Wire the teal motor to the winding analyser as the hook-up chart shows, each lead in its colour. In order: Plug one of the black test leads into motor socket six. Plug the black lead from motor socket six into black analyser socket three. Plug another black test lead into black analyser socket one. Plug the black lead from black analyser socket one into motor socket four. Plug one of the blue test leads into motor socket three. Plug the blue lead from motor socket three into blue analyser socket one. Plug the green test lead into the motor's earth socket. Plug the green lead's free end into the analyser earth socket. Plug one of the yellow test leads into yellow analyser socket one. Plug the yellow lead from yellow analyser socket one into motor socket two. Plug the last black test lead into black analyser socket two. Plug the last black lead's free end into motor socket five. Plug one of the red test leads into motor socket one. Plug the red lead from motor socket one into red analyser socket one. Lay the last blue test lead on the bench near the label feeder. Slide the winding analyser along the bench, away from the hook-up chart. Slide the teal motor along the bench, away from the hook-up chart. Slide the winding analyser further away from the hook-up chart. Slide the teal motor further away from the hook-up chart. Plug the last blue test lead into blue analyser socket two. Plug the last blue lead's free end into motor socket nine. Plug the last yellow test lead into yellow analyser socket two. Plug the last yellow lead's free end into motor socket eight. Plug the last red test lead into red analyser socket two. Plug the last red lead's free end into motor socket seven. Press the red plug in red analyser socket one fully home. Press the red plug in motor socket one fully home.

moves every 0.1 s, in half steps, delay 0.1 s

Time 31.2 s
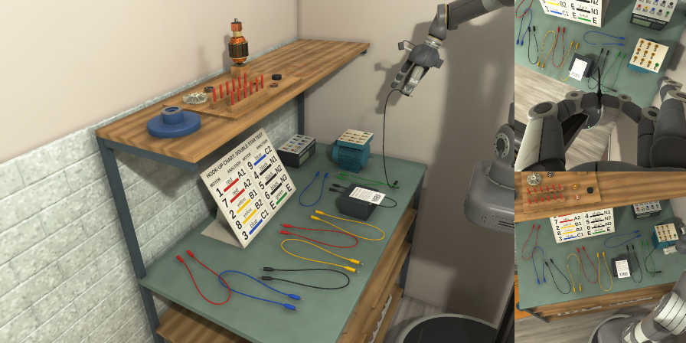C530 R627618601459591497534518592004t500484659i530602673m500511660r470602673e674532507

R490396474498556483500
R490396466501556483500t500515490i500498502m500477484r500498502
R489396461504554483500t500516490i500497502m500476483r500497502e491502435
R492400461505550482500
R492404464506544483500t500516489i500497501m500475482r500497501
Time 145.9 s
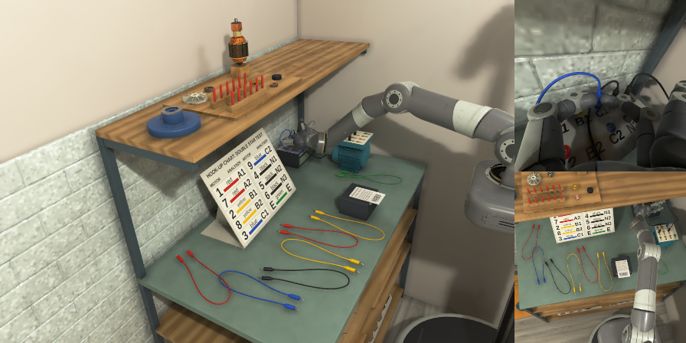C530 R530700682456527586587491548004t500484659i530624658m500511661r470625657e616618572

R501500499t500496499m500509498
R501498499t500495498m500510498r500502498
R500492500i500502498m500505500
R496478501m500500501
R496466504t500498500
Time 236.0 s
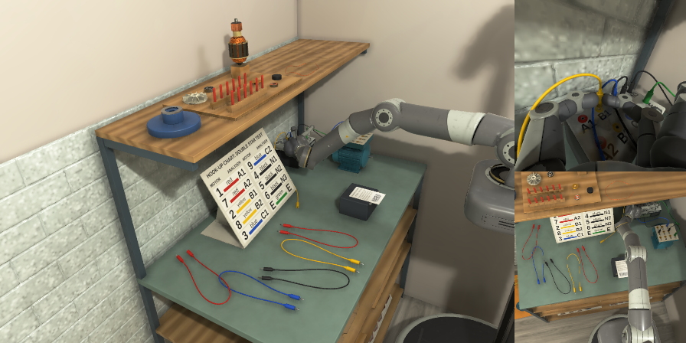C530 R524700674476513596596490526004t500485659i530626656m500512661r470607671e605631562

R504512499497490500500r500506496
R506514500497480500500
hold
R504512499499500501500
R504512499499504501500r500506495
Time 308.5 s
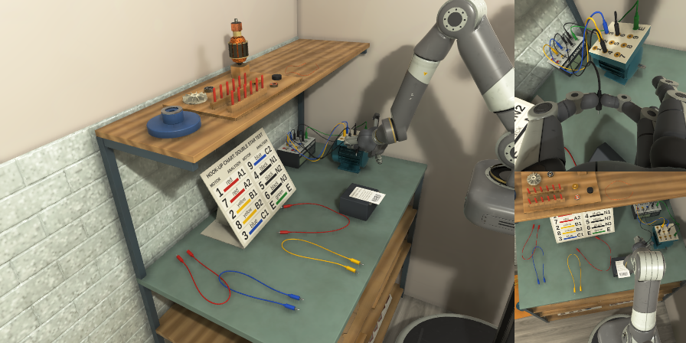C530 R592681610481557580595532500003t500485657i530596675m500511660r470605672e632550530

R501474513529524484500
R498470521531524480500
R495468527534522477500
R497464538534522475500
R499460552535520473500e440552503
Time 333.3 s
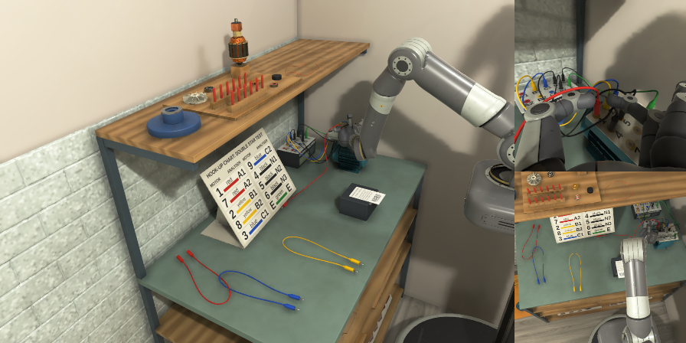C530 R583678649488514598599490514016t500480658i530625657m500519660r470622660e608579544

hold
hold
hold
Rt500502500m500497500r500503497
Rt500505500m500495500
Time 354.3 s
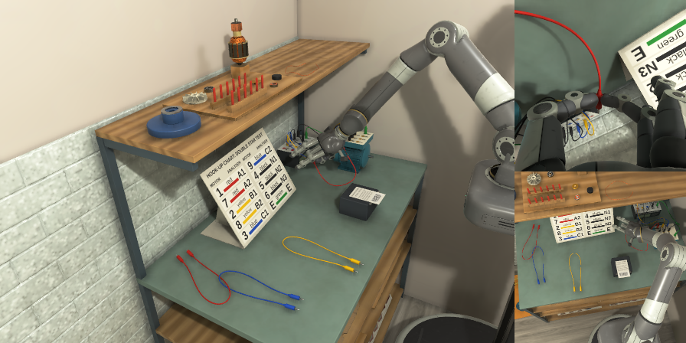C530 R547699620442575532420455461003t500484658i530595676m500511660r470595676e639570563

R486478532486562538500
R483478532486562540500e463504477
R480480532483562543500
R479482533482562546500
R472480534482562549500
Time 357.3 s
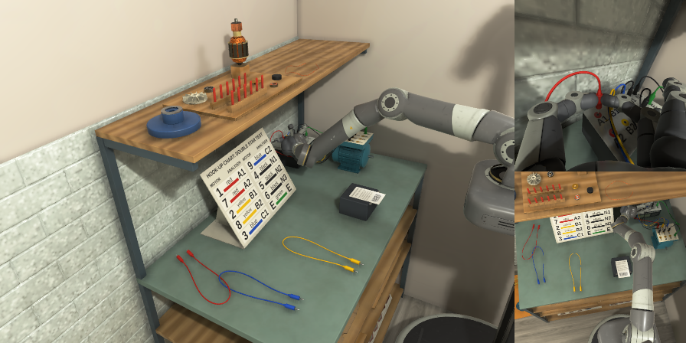C530 R520694665470514594594491532003t500484658i530616665m500511661r470615664e611622567

hold
hold
hold
R501514504
R500526508
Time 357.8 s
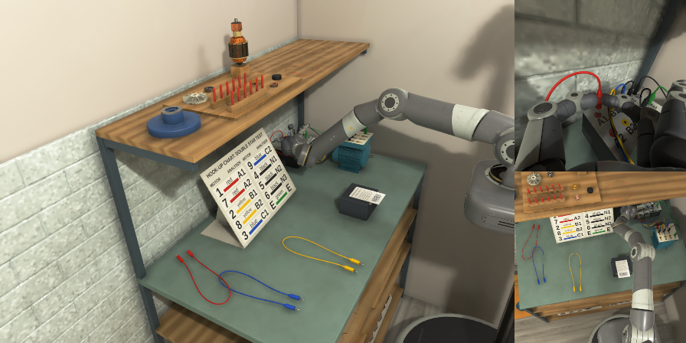C530 R520694666470514594594491532003t500484658i530621660m500511661r470626656e610624567

R498522507
R498512507
R500508506
R500510506
R501510501
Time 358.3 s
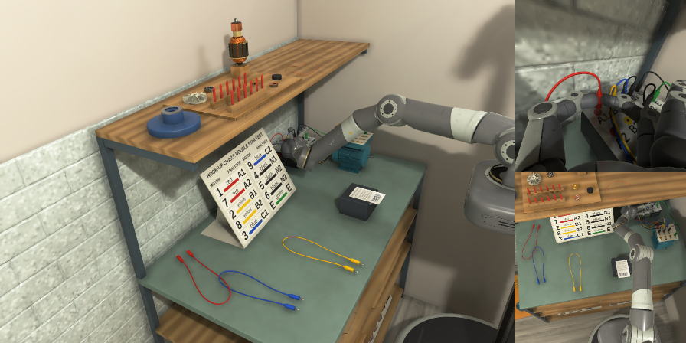C530 R519699668470514594594491532003t500484658i530621660m500511661r470626655e610629567

R506510497
R506510497500492500500
R504512499500488500500
R504512499500506500500
R503512500500522500500
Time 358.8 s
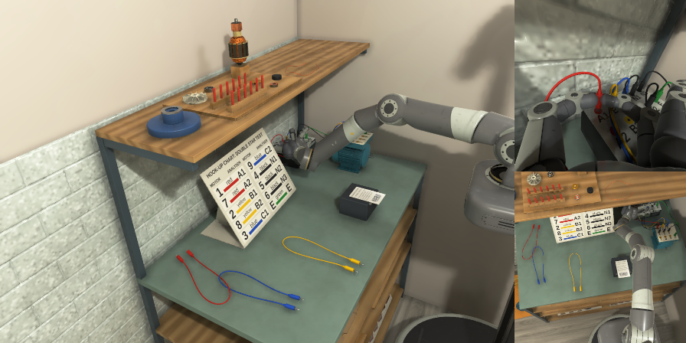C530 R520699667466513593593491536004t500484659i530621660m500511661r470626655e610629567

R501514499499508499500
R504514499499488499500
hold
R503514500499502499500
hold
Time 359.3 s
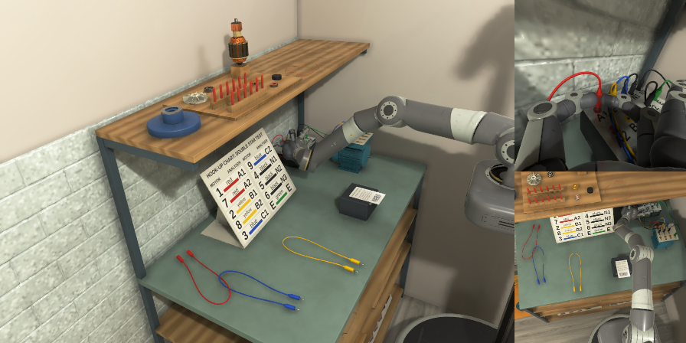C530 R520700667468513594594491534004t500484659i530621660m500510661r470626655e610630567

hold
hold
hold
hold
R504508499499496501500
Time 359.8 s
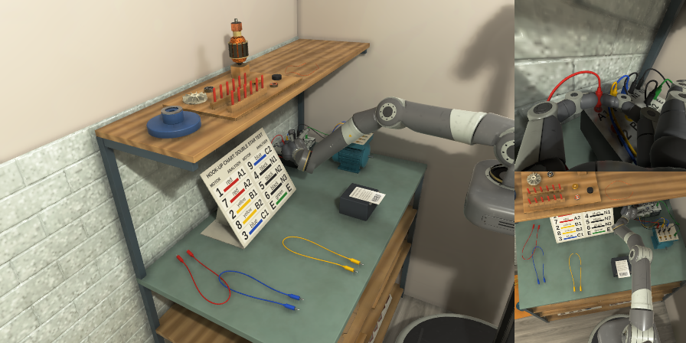C530 R520701667469513594594490532003t500484659i530621660m500510661r470626655e609630567

R504510496499492501500
R503510500499504499500
R500512503499516499500
R501512501499508499500
R504514499499496499500
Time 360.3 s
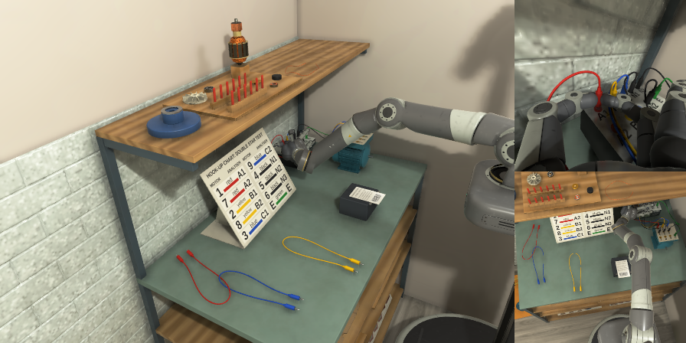C530 R520701667472513595595491529004t500484659i530621660m500511661r470626655e609631566

hold
hold
hold
hold
hold
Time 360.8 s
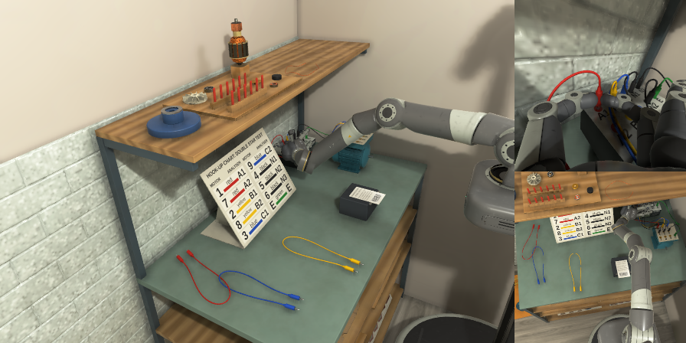C530 R520701667470513594595491531004t500484659i530621660m500510661r470626655e609630566

R501508499499504501500
R499504499497510503500
R499504499498514504500
R499502499500516506500
R499504499498516507500
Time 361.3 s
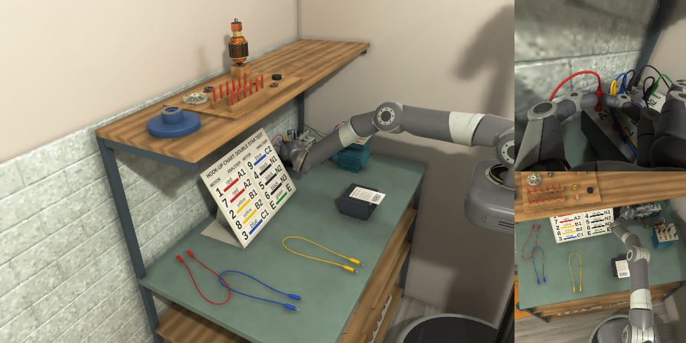C530 R520701667478513597597494522004t500484659i530621660m500511661r470626655e607635564

R500506500498514504500
R500508500500502503500
R501510499499492501500
R501512499499498501500
R500516500500508500500
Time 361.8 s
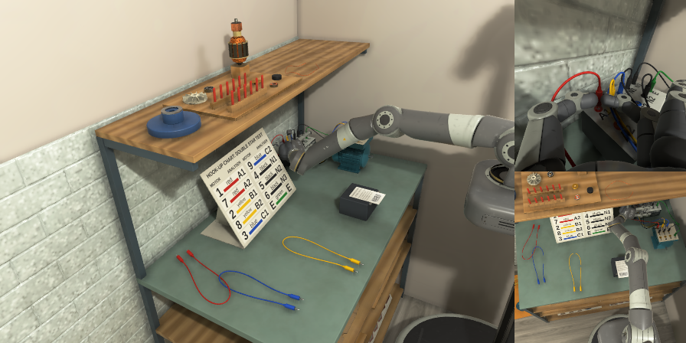C530 R520701668481513597598497520004t500484659i530621660m500511661r470626655e606637563

R500518497500504500500
R500518497497498500500
R501518499
hold
hold
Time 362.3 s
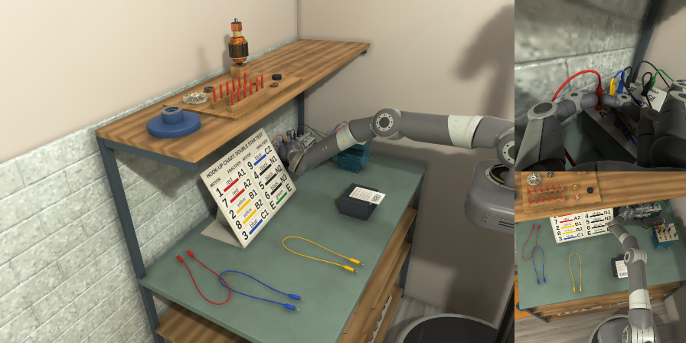C530 R520702667482514597598496519004t500484659i530621660m500511661r470626655e606638562

hold
hold
hold
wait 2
R500508497500498500500
R502506496500496500500
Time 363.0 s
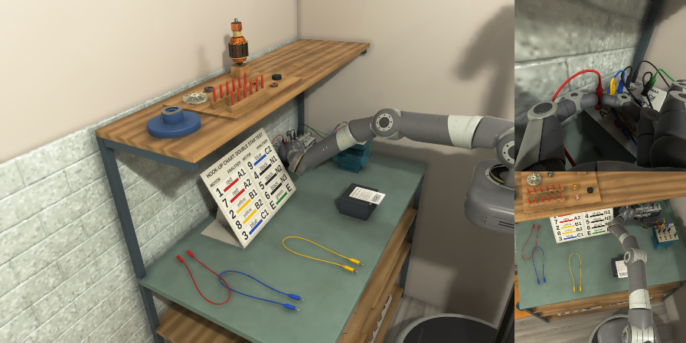C530 R520702667481514597598496520004t500484659i530621660m500511661r470626655e606637563

R503504497500494503500
R504504496499492501500
R503504494
R503506494500500500500
R500506494500510500500
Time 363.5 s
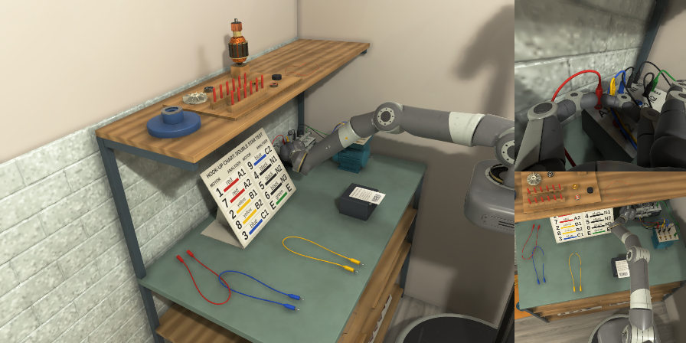C530 R520702667477514596597497524004t500484659i530621660m500511661r470626655e607633565

R499508496500516500500
R500508497500512500500
R501508499
R501508499499496501500
R501510499499492501500
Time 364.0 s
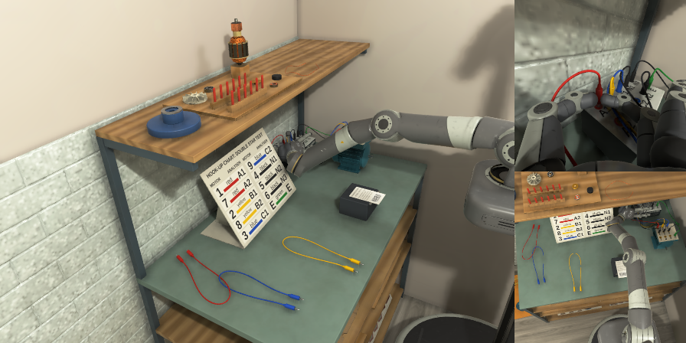C530 R520702667483513598598497518004t500484659i530621660m500511661r470626655e605638562

R501510499499494499500
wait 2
R501508499499500501500
hold
R503506500498502504500
R503504500498504507500
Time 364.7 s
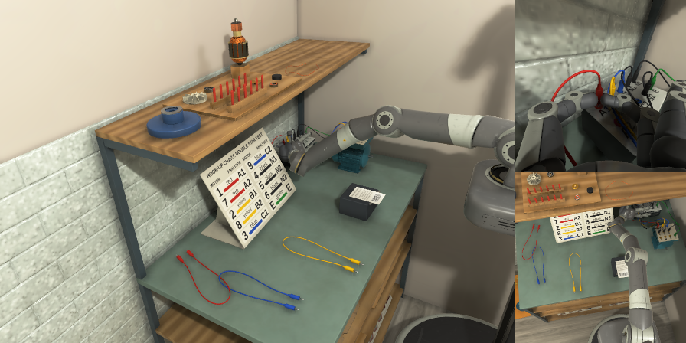C530 R520702667480514597598497520004t500484659i530621660m500511661r470626655e606636563

R503502500498508507500
R504504499500512506500
R503506497
R503508497499502501500
R501508499499488501500
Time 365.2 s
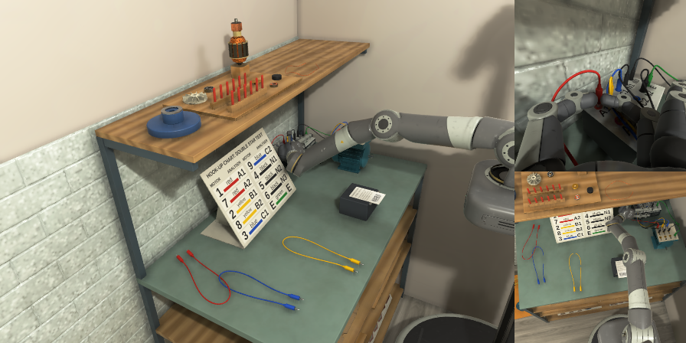C530 R521702667485514598599501515004t500484659i530621660m500510661r470626655e605639562

R503508500500480500500
R504510499500484500500
R503510500499496501500
R500510500499510501500
R499510499500520500500
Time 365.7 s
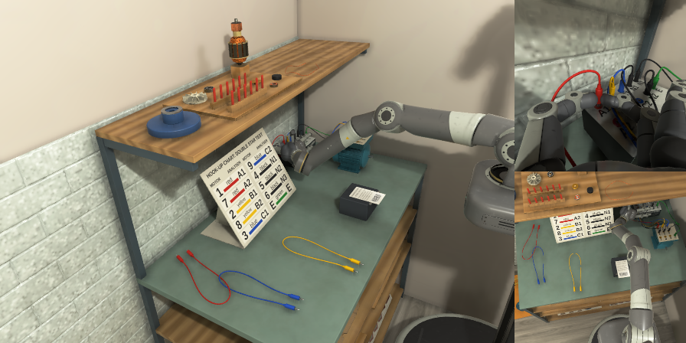C530 R521702667475514596597502524004t500484659i530621660m500510661r470626655e608633565

R499510499500510500500
R501510499500498500500
R501508499500496500500
hold
hold
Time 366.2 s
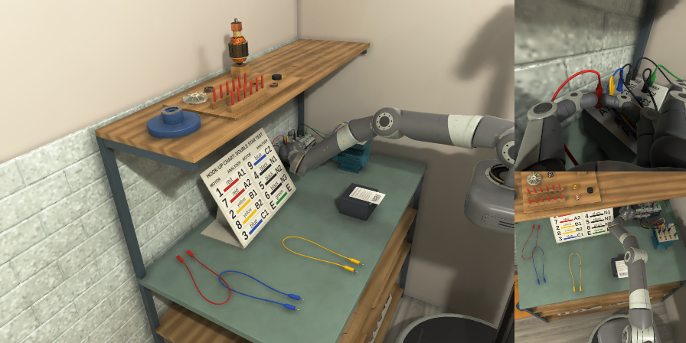C530 R520702667481513597598502519004t500484659i530621660m500511661r470626655e606637563

R501508499499494501500
R501510499499492501500
R501510499500504500500
R500510497500514500500
R500512497499506501500
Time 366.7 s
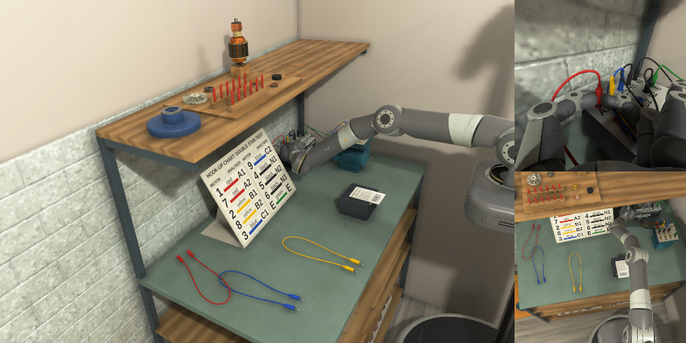C530 R520703667481513597598501519004t500484659i530621660m500511661r470626655e606638562

R501512499499494501500
R503512500500492500500
hold
hold
R501506499t500499499i500503497m500504499r500499502
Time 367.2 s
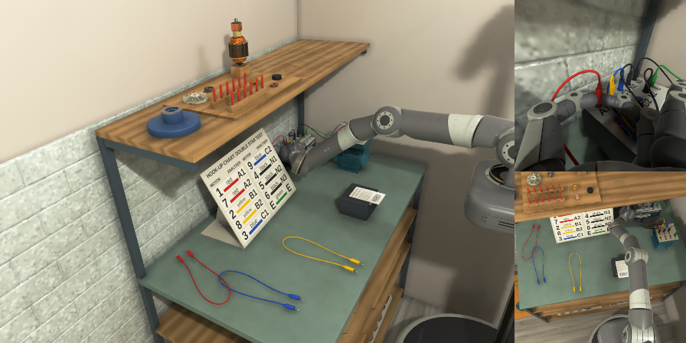C530 R520703667479513597598502521004t500484659i530621660m500511661r470626655e606636563

R500500500t500496499m500509499r500498502
Rt500495498i500503497m500510498r500498503
R501494501i500503497m500509499
R499472501t500497499i500503497r500498502
R496452504i500503497
